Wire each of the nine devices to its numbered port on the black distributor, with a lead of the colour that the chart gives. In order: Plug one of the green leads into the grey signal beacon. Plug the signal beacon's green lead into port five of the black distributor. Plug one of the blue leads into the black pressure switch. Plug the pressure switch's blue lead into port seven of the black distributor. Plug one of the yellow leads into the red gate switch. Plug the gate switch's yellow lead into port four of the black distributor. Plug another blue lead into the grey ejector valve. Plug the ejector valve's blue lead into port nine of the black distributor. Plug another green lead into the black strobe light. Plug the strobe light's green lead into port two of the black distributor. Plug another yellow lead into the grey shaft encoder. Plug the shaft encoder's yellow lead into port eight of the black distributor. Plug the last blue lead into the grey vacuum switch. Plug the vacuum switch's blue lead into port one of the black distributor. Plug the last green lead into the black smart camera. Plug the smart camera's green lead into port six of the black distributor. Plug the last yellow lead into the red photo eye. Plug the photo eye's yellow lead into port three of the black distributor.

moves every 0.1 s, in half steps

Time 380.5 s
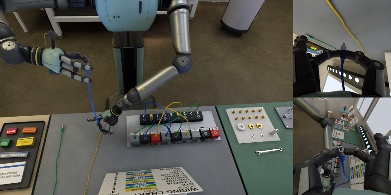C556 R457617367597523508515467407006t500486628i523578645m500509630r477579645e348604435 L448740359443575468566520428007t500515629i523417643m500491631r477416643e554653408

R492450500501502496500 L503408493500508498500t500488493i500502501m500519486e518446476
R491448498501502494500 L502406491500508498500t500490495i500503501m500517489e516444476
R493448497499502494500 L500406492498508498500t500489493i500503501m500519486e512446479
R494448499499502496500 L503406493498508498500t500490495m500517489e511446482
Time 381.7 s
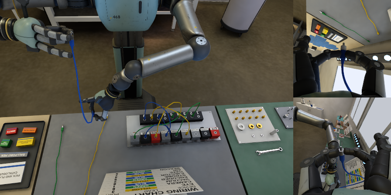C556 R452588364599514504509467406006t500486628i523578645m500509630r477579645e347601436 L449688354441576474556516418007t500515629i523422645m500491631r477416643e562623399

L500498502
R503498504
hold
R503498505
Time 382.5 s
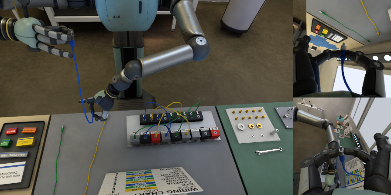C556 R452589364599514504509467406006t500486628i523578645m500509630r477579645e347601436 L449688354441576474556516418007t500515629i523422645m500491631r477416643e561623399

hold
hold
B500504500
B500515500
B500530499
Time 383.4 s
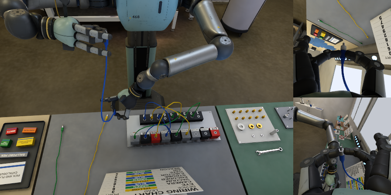C556 R480588367599514504509466406006t500486628i523578645m500509630r477579645e371601437 L477688357440576474555516418007t500515629i523422645m500491631r477416643e586623402

B500546499
Rt500515491m500475480 B500534499
B500518500
hold
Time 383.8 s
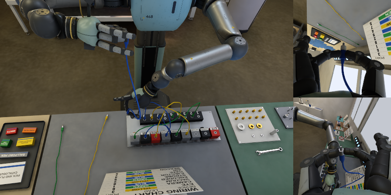C556 R493588368599514504509467406006t500486628i523578645m500509630r477579645e386601440 L489688358440576474555516418007t500515629i523422645m500491631r477416643e600623403

hold
hold
hold
hold
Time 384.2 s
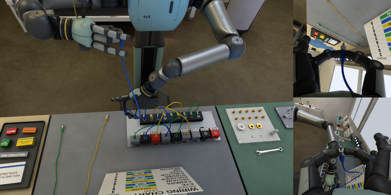C556 R489589368599514504508467406006t500486628i523578645m500509630r477579645e386601440 L486689358441576474555516418007t500515629i523422645m500491631r477416643e600623403

Lm500515490
hold
hold
hold
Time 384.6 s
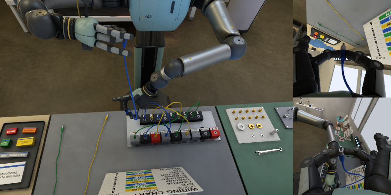C556 R491588368599514504509467406006t500486628i523578645m500509630r477579645e386601439 L487688358440576474555516418007t500515629i523422645m500491631r477416643e600623403

hold
hold
hold
hold
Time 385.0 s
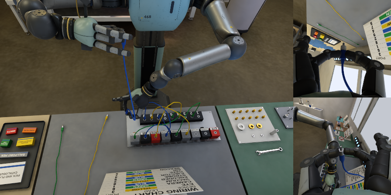C556 R491589368599514504509467406006t500486628i523578645m500509630r477579645e386601439 L487688358440576474555516418007t500515629i523422645m500491631r477416643e600623403

hold
hold
R533496503 L545496499498504500500
R566494501 L591492494498510498500
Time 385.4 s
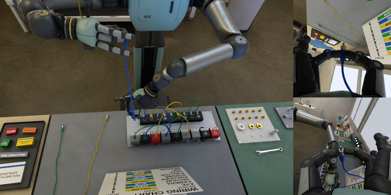C556 R494588368599514504509467406006t500486628i523578645m500509630r477579645e387601438 L493688357440576475554515417007t500515629i523422645m500491631r477416643e603623403

R584494501 L616490491496512499500m500516489
R582492502 L615490491496512501500t500490494m500519486
R576492503 L609492494498510498500i500501500m500518487
R570494502e529486460 L603492494498510498500t500491496m500516489e566480532
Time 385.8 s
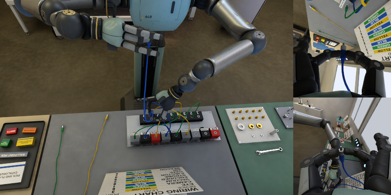C556 R512587367599514505509467406006t500486628i523578645m500509630r477579645e392599429 L517687355439576478547512413007t500515629i523423645m500491631r477416643e622621411

R568494503e532484459 L601492494498512498500t500492496m500515490
R572494502e536486456 L605492493498512498500
R576492501 L605492493498512498500
R578492501 L609492492496512499500
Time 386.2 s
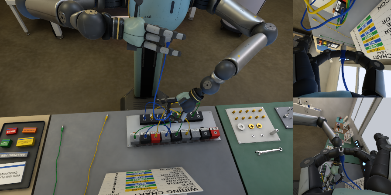C556 R527586367599514504509466406006t500486628i523578645m500509630r477579645e399596421 L540685353438576482539510408007t500515629i523423645m500491631r477416643e635617419

R578494501 L611492492496510499500
R574494501 L607492493498510498500
R572494502e547486460 L603492494498512498500
R570494502e549486461 L603492494498512498500
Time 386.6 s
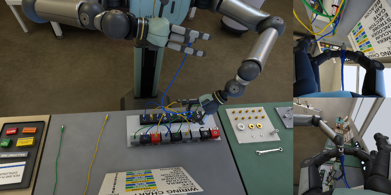C556 R544585367599514504509466406006t500486628i523578645m500509630r477579645e409594411 L563684351437576485531507405007t500515629i523423645m500491631r477415643e645614427

R572494502 L605492493498510498500
R571494500e557508458 L603494494497510496500
R571494500e562522455 L604490491495512497500
R570496502500502498500e567528456 L605492493498512498500
